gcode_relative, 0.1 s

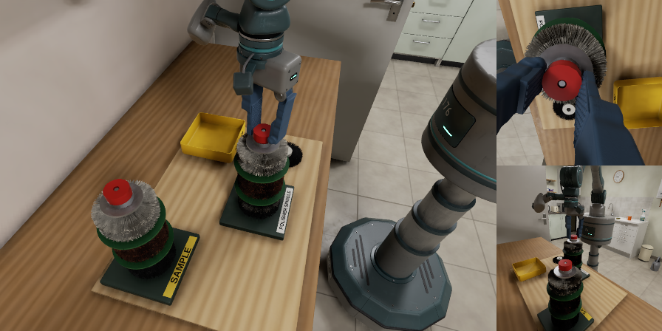R 631 218 1102, 1 0 -100, 86 -51 1, 34. Camera 604 626 1443, 7 -67 -74, -99 -11 1

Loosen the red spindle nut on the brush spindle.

G91 G1 X0.8 Y3.5 Z0.0 A0.0 B0.0 C12.4 S0.3
